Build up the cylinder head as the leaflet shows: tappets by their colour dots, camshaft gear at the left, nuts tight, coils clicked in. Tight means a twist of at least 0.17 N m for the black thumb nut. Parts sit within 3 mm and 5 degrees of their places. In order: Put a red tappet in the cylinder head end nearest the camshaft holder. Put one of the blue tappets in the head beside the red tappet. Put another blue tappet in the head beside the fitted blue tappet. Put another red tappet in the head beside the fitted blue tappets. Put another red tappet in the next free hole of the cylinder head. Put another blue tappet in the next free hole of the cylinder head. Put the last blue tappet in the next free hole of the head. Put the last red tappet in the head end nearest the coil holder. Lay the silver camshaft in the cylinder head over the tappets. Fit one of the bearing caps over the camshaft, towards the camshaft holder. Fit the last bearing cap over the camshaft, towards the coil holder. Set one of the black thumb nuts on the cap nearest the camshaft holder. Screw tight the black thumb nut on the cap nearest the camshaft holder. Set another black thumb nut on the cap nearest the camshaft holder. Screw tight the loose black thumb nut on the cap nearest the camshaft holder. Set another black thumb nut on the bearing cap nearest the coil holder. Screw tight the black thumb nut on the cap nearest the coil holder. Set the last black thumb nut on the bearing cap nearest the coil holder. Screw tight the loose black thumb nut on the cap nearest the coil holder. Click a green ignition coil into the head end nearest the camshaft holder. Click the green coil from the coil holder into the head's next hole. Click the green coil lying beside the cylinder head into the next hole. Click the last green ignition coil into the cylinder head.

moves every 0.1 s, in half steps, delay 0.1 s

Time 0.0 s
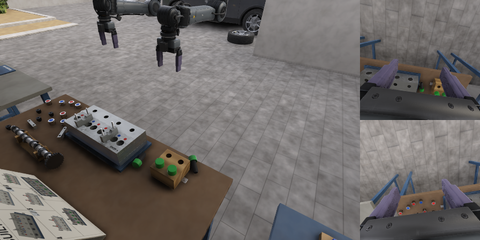C538 R396590544500600500583500444094e454548608 L487591466500600500583500444094e546541535

hold
B500499502
B501498509
B502496518
B503493527
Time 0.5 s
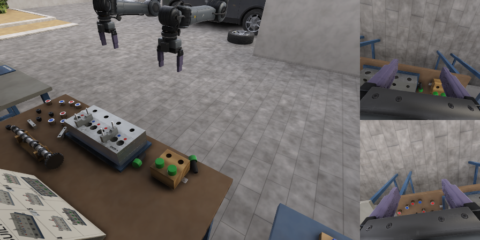C538 R396590542500600500584500446094e454548608 L489591465500600500584500445094e546541535

B504491535
B505489543
B506488550
B507486556
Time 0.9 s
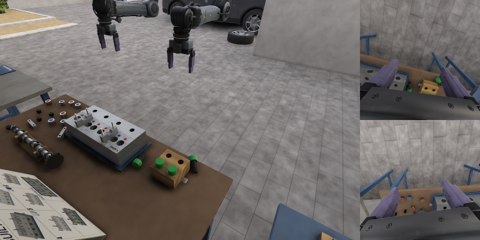C538 R402590527500600500590500456094e451548600 L503591461500600500590500456094e551541537

B508485562
B509483568
B509482572
B509482576
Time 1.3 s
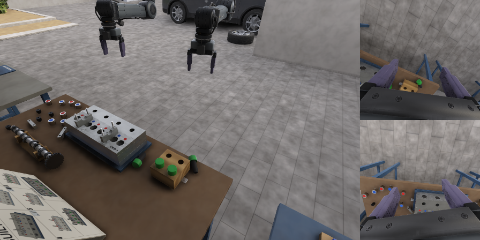C538 R415590503500600500597500474094e449548585 L527591458500600500597500474094e558541542

B510482578
B510481579
B510480580
B510480580
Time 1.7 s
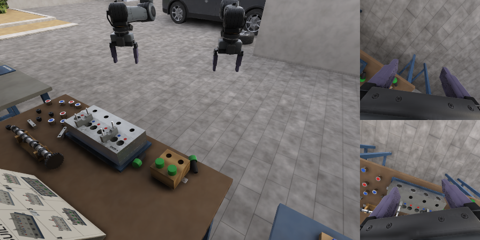C538 R437590478500600500600500498094e450548566 L556591462500600500600500498094e567541550

B510481578
B510482575
B509483572
B508484568
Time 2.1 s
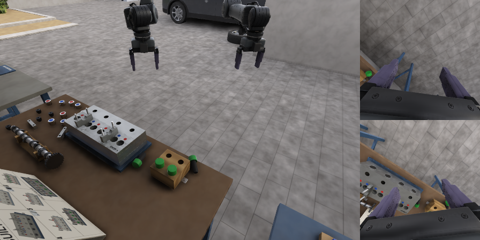C538 R464590459500600500597500522094e456548548 L583591472500600500598500522094e572541561

B508485563
B507486557
B506487550
B505489543
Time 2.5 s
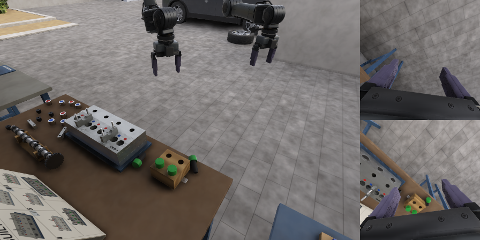C538 R488590449500600500592500540094e464548534 L603591484500600500592500540094e576541570

B504491535
B503494527
B502496518
B501498509
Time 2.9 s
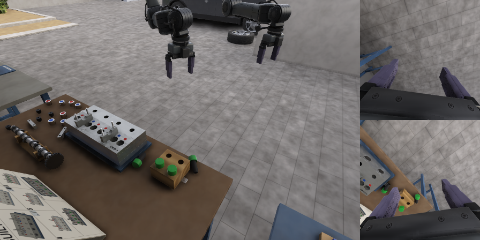C538 R501590446500600500587500549094e469548527 L612591492500600500587500549094e576541575

hold
hold
hold
R500500497
R498500493497498500500
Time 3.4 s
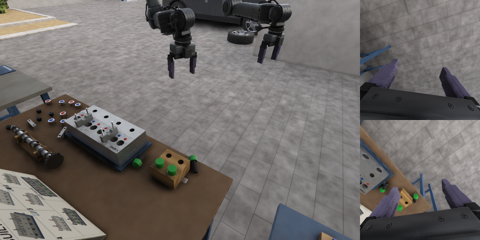C538 R502590446500600500587500550094e470548526 L613591493500600500587500550094e577541576

R494500485493494500500
R490502477490490500500
R486504469487486500500
R486502462484484501500
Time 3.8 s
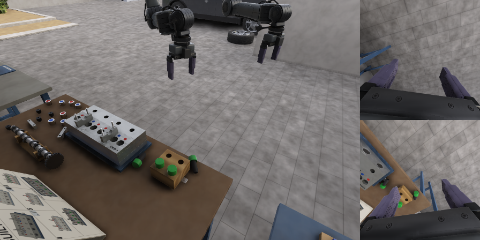C538 R501590443500600496584502554094e468548525 L613591493500600500587500550094e577541576

R483502457482480501500e460504489
R478502450476476502500
R476504446475472503500
R472500441474468505500e444496484
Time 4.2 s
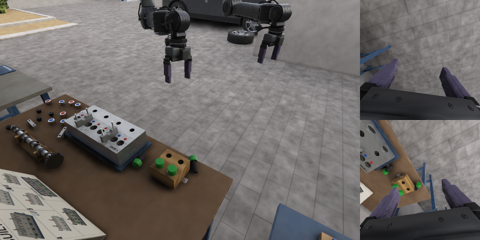C538 R497591433501598481575512565094e460548522 L613591493500600500587500550094e577541576

R469498438471464508500e440496486
R466500439469460511500e433492486
R465498440467456513500e427488487
R464496442465452516500e423484486
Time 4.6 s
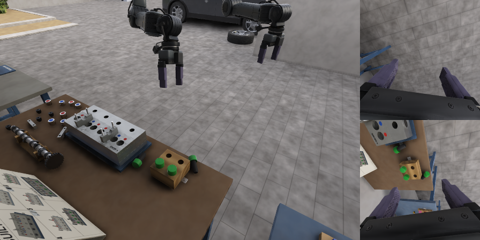C538 R491591419503592461554531578094e446547518 L613591493500600500587500550094e577541576

R461496445465448519500e420478486
R457498451467444523500e417472487
R455498457466440527500e415466490
R450500467467438530500e413460491
